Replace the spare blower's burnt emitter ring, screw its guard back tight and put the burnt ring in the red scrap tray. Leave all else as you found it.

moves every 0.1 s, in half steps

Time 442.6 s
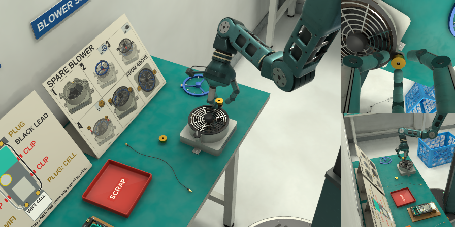C543 R521741518500600500553500585036t500474652i523513653m477513653e565678477

R500500500500568502500
R502500500500586500500
R502500498500592500500
R500500498500592500500
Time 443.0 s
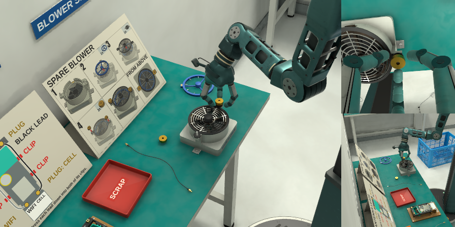C543 R521741518500600500594500534036t500473653i523513653m477513653e570680469

R500500500502592500500
R500502500502594500500
R500502498502594502500
R498500500502586502500
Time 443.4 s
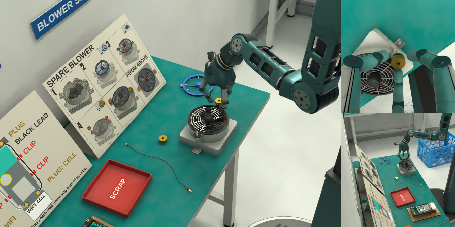C543 R521741518500600500596500474036t500473653i523513653m477513653e576681460

R498500500500568500500
R500500500500548500500
R500500500502526500500
hold
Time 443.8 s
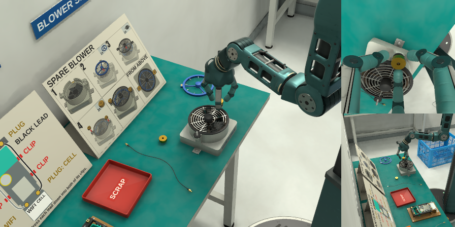C543 R520741519500600501580500440036t500473653i523513653m477513653e577681457

R500500500500500500500
R500500498
hold
Rt500505500i496498500m504498500
Rt500506500i495497500m505497500
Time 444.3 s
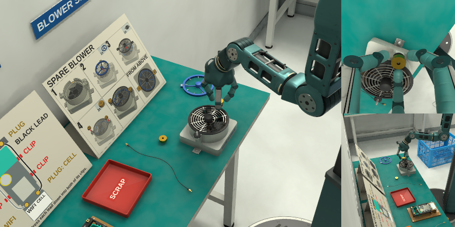C543 R520741518500600500580500440035t500474653i522513653m478513653e577681457

Rt500506500
Rt500506500i495497500m505497500
Rt500506500i495497500m505497500
Rt500501500i499500500m505497500
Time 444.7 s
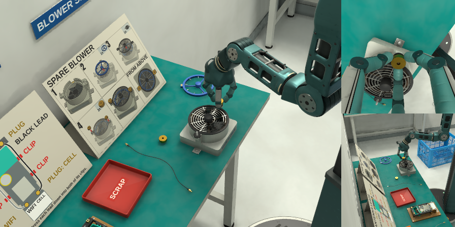C543 R520741518500600500580500440023t500481654i518510653m483510653e577681457

Rt500505497i494497497m505497497
Rt500510495i488493493m511494493
Rt500511495i486492493m512493493
hold
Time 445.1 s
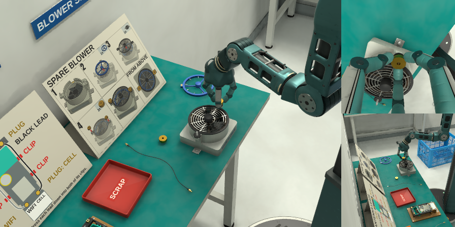C543 R520741518500600500580500440021t500482653i517510653m484509652e577681457

R500498500500496500500i488493494
R500498500500484500500
R500498500500468500500
R502498500500452500500
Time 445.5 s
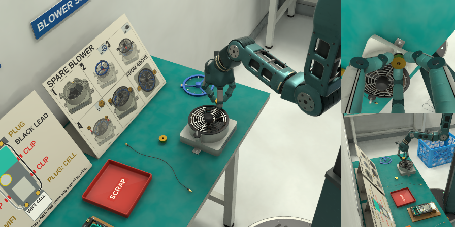C543 R520741518500600500589500454021t500482653i517510653m484509652e577681458

R502498500500440500500
R502498500500434500500i487492493
R502498500500432500500t500512495i486491492m513492493
R500498500500432500500t500513494i484490491m515492492
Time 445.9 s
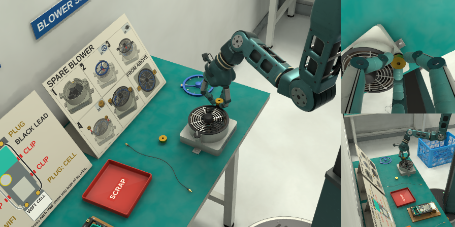C543 R521741518500600501600500501021t500482653i517510652m484509652e574681462

R500498500498434500500t500514493i483490490m516491491
R500498500498434500500t500512495i485491493m513492493
R500498500500434500500i485491492
R500498500500434500500i485491492
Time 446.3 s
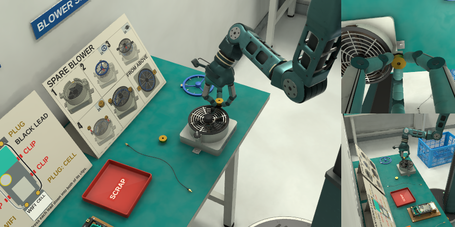C543 R521741518500600501588500548021t500482653i517510653m484509652e571681469

R500498502500434500500m514492492
R500498502500434500500
R500498500500438498500t500513493i483490490m516491491
R500498500500450498500
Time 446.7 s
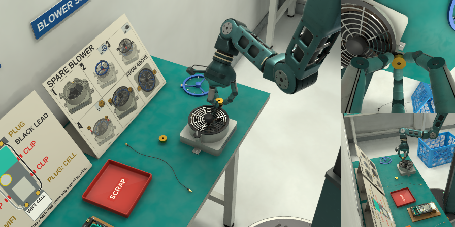C543 R521741518500600500557500582020t500483652i517510652m484509652e566679476

R500498500498466500500t500512494i483490491m515492492
R498496500498482500500t500509496i488492494m511494494
hold
Rm512494494
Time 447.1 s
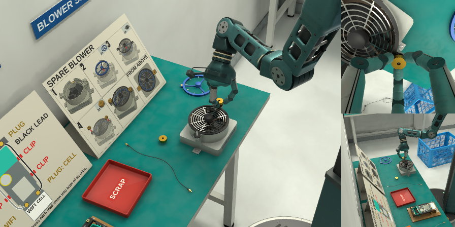C543 R521741518500600499547501588021t500482652i517510652m484509652e564678478

R500498500t500511495i486491492m514492492
Rt500512494i484490491m516491491
Rt500513494i483490490m517491491
Rm517491491
Rm517491491
Rt500509496i489493494m511494494
Rt500502499i497498499m503499499
Rt500499500i501500500m499500500
Rt500499500i501501500m499501500
Rt500498500i501501500m499501500
Rt500498500i502501500m498501500
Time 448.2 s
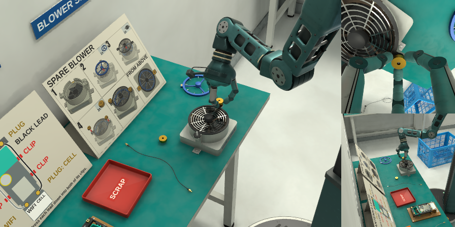C543 R521741518500600500547501588025t500480653i519511653m482511653e564678478

Rt500494500i505503500m495503500
Rt500494500i504502500
hold
R500500500
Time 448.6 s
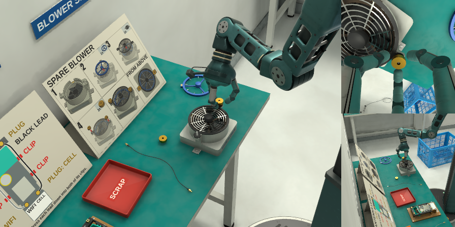C543 R521740518500600500547501588036t500474653i523513653m477513653e564678478

R500500500500506500500
R500500500500524500500
R500500500500544500500
R500500500500568500500
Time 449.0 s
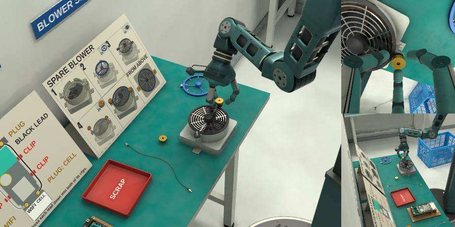C543 R520741518500600500561500579037t500473653i523513653m477513653e566679476

R502500500502586500500
R502500498502592500500
R500500498500592500500
R500502500500592500500
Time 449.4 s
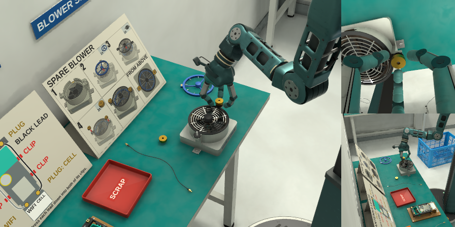C543 R521741518500600500597500525037t500473653i523513653m477513653e572681467

R500502500502592500500
R500500498502592500500
R500500498502588502500
R500500500502570502500
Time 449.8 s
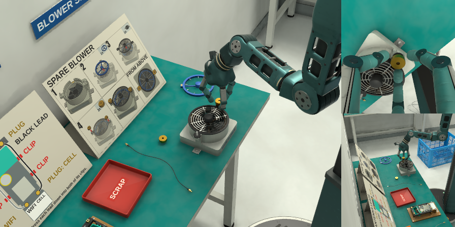C543 R521741518500600500591500459037t500473653i523513653m477513653e576681459

R500500500500548500500
R498500500500524500500
R498500500
hold
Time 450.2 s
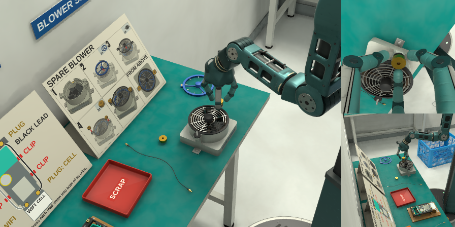C543 R520741518500600500580500440037t500473653i523513653m477513653e577681457

R502500500500500500500
Rt500505500i496498500m504498500
Rt500506500i495497500m505497500
Rt500506500i495497500m505497500
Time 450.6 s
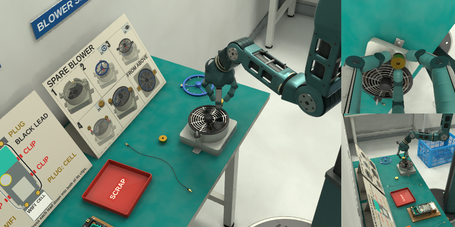C543 R521741518500600500580500440030t500477653i520512653m479512653e577681457

Rt500506500i495497500m505497500
Rt500506500i495497500m505497500
Rt500500499i494497499m505497499
Rt500504498i494497497m506497497
Rt500510495i488493493m512493493
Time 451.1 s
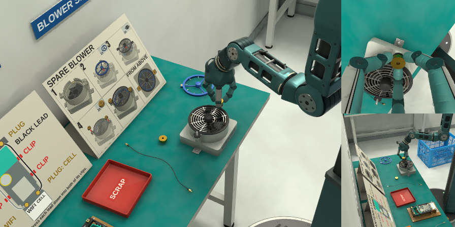C543 R521741518500600500580500440021t500481653i516509653m484509653e577681457

Rt500515493i483490490m517490490
Ri483490490
R500498500500496500500
R500498500500484500500
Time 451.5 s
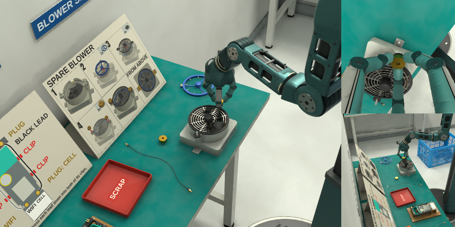C543 R521741518500600500582500442020t500482652i516509653m484509653e577681457

R498500500500468500500
R500498498500452500500
R500498498500440500500
R500500498500434500500
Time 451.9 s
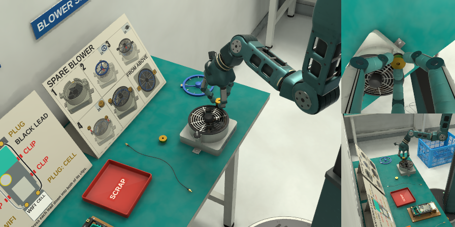C543 R521741518500600501597500476020t500482652i516509653m484509652e576681459

R500500498500432500500
R500500498498434500500
R500498498498434500500
R500498500500434500500
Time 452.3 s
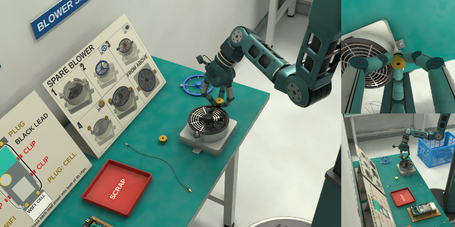C543 R521741518500600500597500525020t500482652i516509653m484509652e572681465

R500500500500434500500
R500500498500434500500
R500498498500434500500
R500500498498434498500
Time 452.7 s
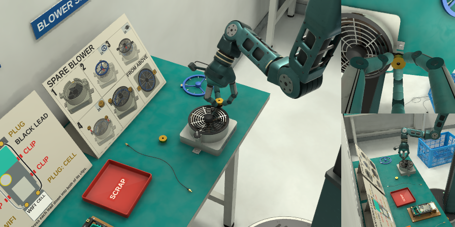C543 R521741518499600501574500568020t500482652i516509653m484509652e568680472

R500500500498438498500
R500498500498450500500
R500498498500466500500
R500498498500484500500
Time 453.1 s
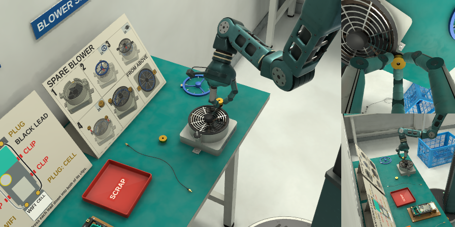C543 R521741518499600500548500588020t500482652i516509653m484509652e565678478

hold
hold
R500498498500500500500
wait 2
Rt500508496i489493494m511493494
Rt500502499i497498499m503498499
Rt500499500i501500500m499500500
Rt500499500i501501500m499501500
Rt500498500i501501500m499501500
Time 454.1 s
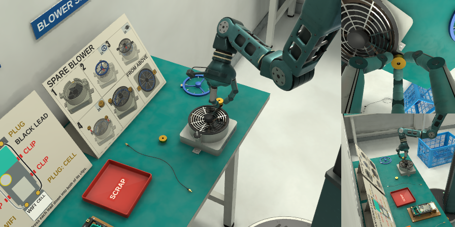C543 R521741518499600500547501588023t500481652i518510653m483510653e564678478

Rt500498500i501501500m498501500
Rt500494500i505503499m495503499
Ri505503499
Rt500496500i504502499m496502500
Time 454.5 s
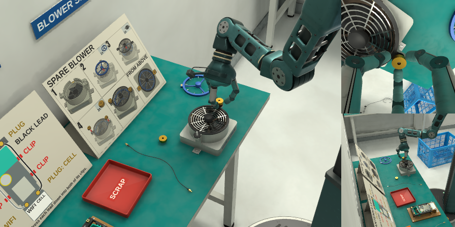C543 R521741518499600500547501588033t500475652i522513653m479512652e564678478

hold
R500500502500506500500t500499500
R500500502500522500500
R500500500500544500500
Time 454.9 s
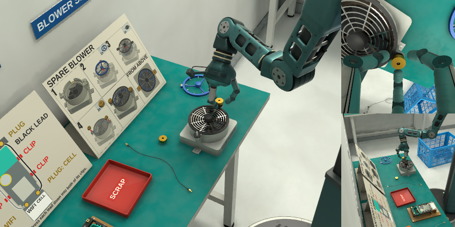C543 R521741518499600500553500585037t500474652i523514652m477513653e565678477

R500500500500568500500
R502500500500586500500
R500500500500592500500
R500500500502592500500
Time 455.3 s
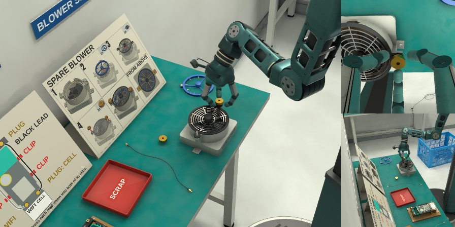C543 R521741518500600500591500541037t500474652i524514652m477513653e570680469

R500500498502592500500
R502500498500594500500
R500498498500594500500
R500498500502586500500
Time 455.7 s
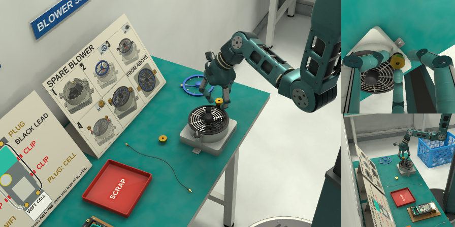C543 R521741518500600499598500482037t500474652i524514652m477513653e575681460

R500500500502570502500
R500500500502548502500
R498500500500524500500
hold
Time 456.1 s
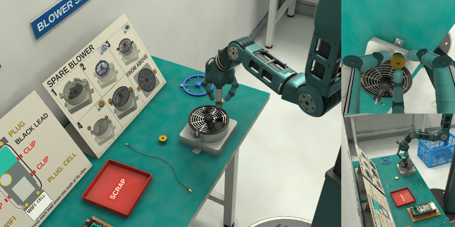C543 R521740518500600500580500440037t500474652i524514652m477513653e577681457

hold
hold
Rt500504500i497498500m504498500
Rt500505500m505497500
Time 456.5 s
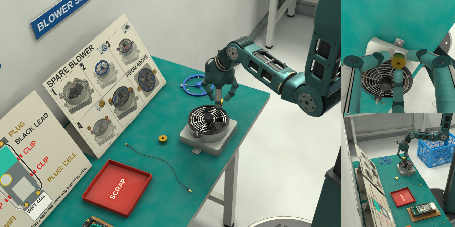C543 R521740518500600500580500440033t500476652i522513652m479512653e577681458

Rt500505500i496498500
Rt500505500i496498500m505497500
Rt500505500i496498500m505497500
Rt500505500i496498500m505497500
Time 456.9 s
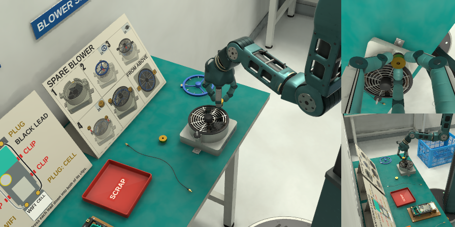C543 R520740518500600500580500440023t500481653i518510652m483510654e577681458

Rt500499500i496498500m500500499
Rt500502499i498499499m504498498
Rt500508496i493496496m510494495
Rt500512495i489494494m514492493
R500500500500496500500
R502500500500484500500t500510496
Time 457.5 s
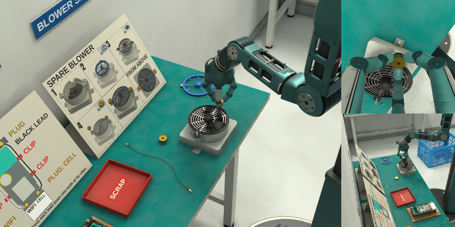C543 R520740518500600500582500443020t500482652i516510652m484509653e577681458

R502500500500470500500
R502500498500452500500
R502500498500438500500t500512495i488493494m515491492
R500500498500434500500t500513494i486492493m516490491
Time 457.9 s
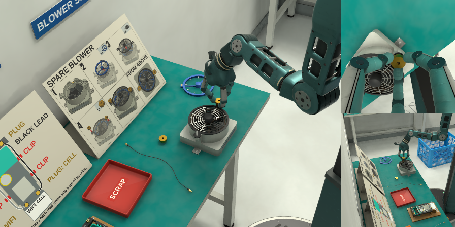C543 R521741518500600501597500476020t500482652i516509652m484509652e576681459

R500500498500434500500t500514493i485491492m517490490
R500500500500434500500t500513494i486492492m516490491
R500500500498434500500t500509496i490494495m512493494
R500500500498432500500
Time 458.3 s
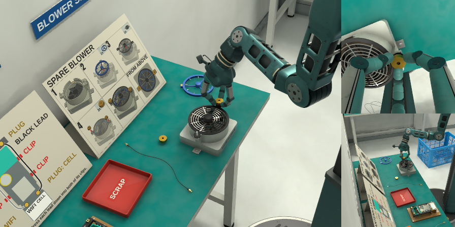C543 R521740518500600500597500525020t500482652i517510652m484509652e573681465

R500500500500432500500
R500500500500434500500m512492494
R500500500500434500500
R500500500500434498500
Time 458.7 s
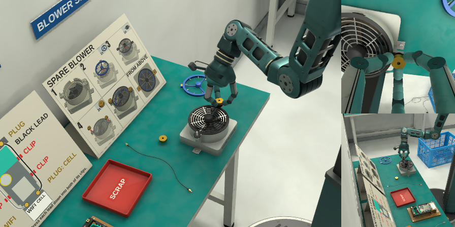C543 R521740518499600501573500568020t500482652i517510652m484509653e568680472

R500500502500438498500
R500500500498450500500
R500498500498466500500
R500498500500484500500
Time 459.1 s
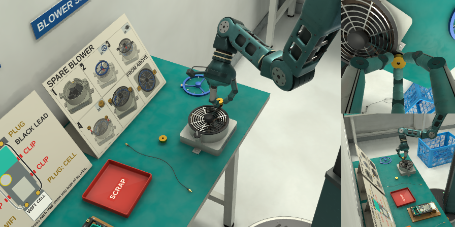C543 R521740518499600500548501588020t500482652i517510652m484509653e565678478

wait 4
Rt500506497i493496497m508495496
Rt500501499i498499499m502499499
Rt500499500i501500500m499500500
Rt500499500i501501500m499501500
Rt500498500i502501500m499501500
Rt500498500i502501500m498501500
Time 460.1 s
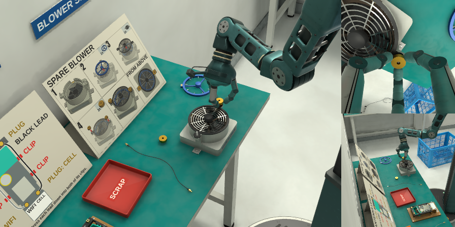C543 R521740518499600500548500588025t500480653i518511652m482510653e564678478

Rt500494500i505503500m494503500
Ri504502500
Rt500496500
hold
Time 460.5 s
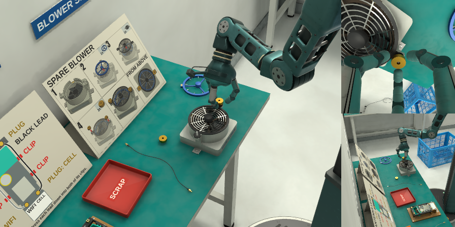C543 R521740518499600500548500588036t500474653i523513652m477513653e564678478

R500500500500506500500m500500499
R500500500500522500500
R500500500500544500500
R500500500500568500500
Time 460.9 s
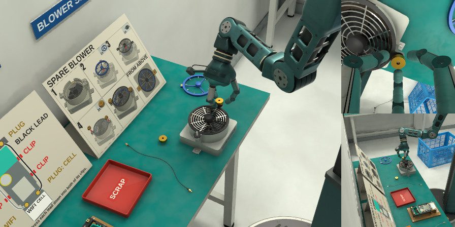C543 R521740518500600500562500579036t500474653i523513652m477513652e566679476

R500502500500584500500
R500500498500592500500
R500500498500594500500
R500500498502592500500
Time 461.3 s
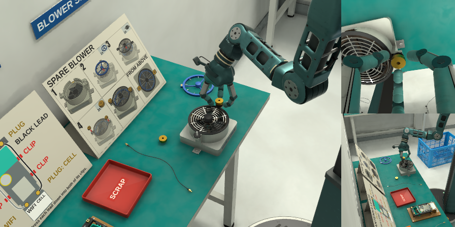C543 R521740518500600500597500525036t500474653i523513652m477513652e572681467

R502500500502592500500
R500500500502592500500
R500500500502586502500
R500500498502570502500
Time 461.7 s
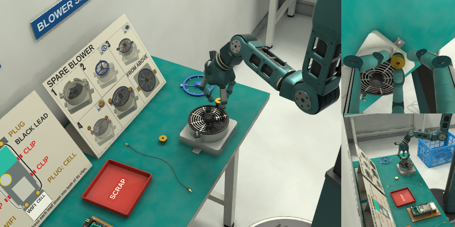C543 R521740518500600500592500460036t500474653i523513652m477513652e576681459

R500500498500550500500
R498500500500524500500
hold
hold
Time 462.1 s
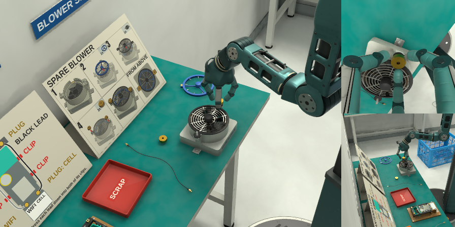C543 R520740518500600500580500440036t500474653i523513652m477513652e577681457

R500500500500500500500t500501500
Rt500505500i496498500m504498500
Rt500505500
Rt500505500i496498500
Rt500505500i496498500m504498500
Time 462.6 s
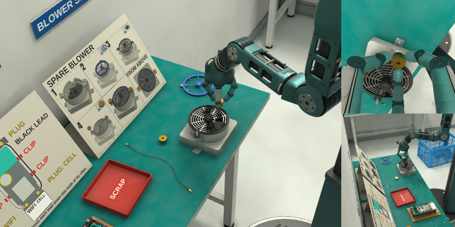C543 R520740518500600500580500440028t500479653i519511652m480511652e577681457

Rt500505500i496498500m504498500
Rt500501500i496498500m504498500
Rt500502499i499499499m501500499
Rt500507497i493496496m507496497
Rt500512494i487492492m513493493
